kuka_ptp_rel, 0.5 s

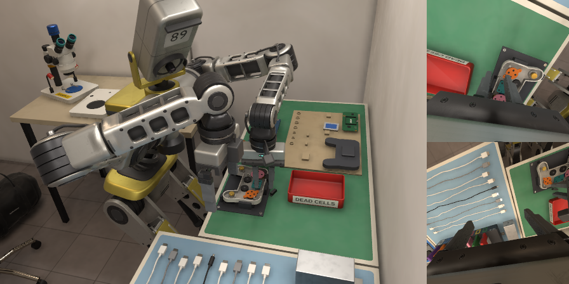R joints 158 60 -131 105 -56 103 -143, 354 -317 247, 0 0 -100, 0 100 0, 110. L joints 106 2 -98 93 -75 80 11, 366 -79 68, 1 -3 -100, -98 -21 0, 28. Torso joints 279. Base. Camera 607 -848 738, -37 75 -54, 92 39 -9

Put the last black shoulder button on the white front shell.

L: PTP_REL {A1 2.35, A2 11.32, A3 -2.64, A4 15.20, A5 -12.81, A6 -13.25, A7 34.12}
